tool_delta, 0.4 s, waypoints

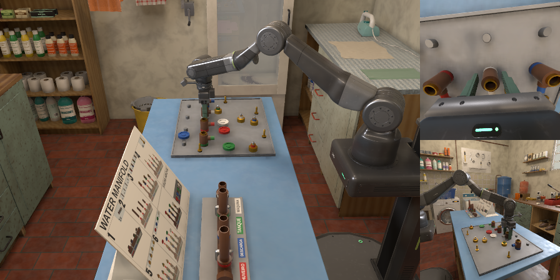R -41 755 1467, 0 100 0, 1 0 100, 53. Base. Camera 791, -1 52 85, 100 3 0

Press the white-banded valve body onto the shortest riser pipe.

R500500500500500500464 B500500500
